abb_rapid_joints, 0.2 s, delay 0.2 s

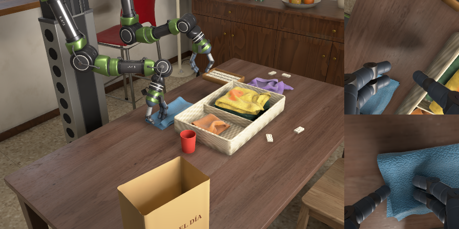R joints -29 9 80 -31 -110 -59, 458 -65 23, 1 5 -100, 12 99 5, 32, tips 0 -25 145, 12 24 146, -12 24 147. L joints 2 -3 116 -11 -74 -164, 496 255 152, 0 0 -100, 95 31 0, 32, tips 0 25 146, 12 -24 146, -12 -24 147. Torso joints 665. Base. Camera 1334 -1145 864, -51 69 -51, 82 57 -4
T_ROB_R: MoveAbsJ [-29.1,9.2,79.9,-31.2,-109.9,-59.2], vmax, fine, tool0;
T_ROB_R: g_MoveTo 31.8;
T_ROB_R: Set_thumb [0.0,-24.9,145.1];
T_ROB_R: Set_index [11.5,23.9,146.3];
T_ROB_R: Set_middle [-11.5,24.0,146.7];
T_ROB_L: MoveAbsJ [1.9,-3.2,115.7,-10.9,-73.8,-164.5], vmax, fine, tool0;
T_ROB_L: g_MoveTo 31.9;
T_ROB_L: Set_thumb [0.0,25.2,145.7];
T_ROB_L: Set_index [11.5,-23.8,146.4];
T_ROB_L: Set_middle [-11.5,-23.9,146.5];
Set_torso [665.2];
Set_base [0.0,0.0,0.0];

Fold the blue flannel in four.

T_ROB_R: MoveAbsJ [-29.1,9.4,78.6,-31.0,-109.0,-58.7], vmax, fine, tool0;
T_ROB_R: g_MoveTo 33.0;
T_ROB_R: Set_thumb [0.0,-25.7,145.2];
T_ROB_R: Set_index [11.5,24.1,146.3];
T_ROB_R: Set_middle [-11.5,24.2,146.7];
T_ROB_L: MoveAbsJ [1.9,-3.1,115.5,-10.9,-73.8,-164.5], vmax, fine, tool0;
T_ROB_L: Set_thumb [0.0,25.2,145.6];
T_ROB_L: Set_index [11.5,-23.4,146.6];
T_ROB_L: Set_middle [-11.5,-23.7,146.6];
